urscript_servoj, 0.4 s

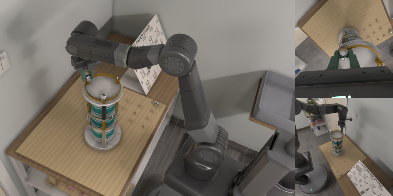R joints -13 36 61 0 82 -144, 626 64 1152, 0 0 -100, -39 -92 0, 25. Torso joints 515. Base. Camera 39 702 2066, 27 -58 -76, -83 -54 11
servoj([-0.2256, 0.6288, 1.0715, 0.0025, 1.4372, -2.5124])
rq_move(197)
set_torso([0.515])
set_base([0.000, 0.000, 0.0000])

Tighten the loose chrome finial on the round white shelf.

servoj([-0.2251, 0.6283, 1.0726, -0.0004, 1.4366, -1.5735])
rq_move(255)
set_base([0.000, 0.000, -0.0001])
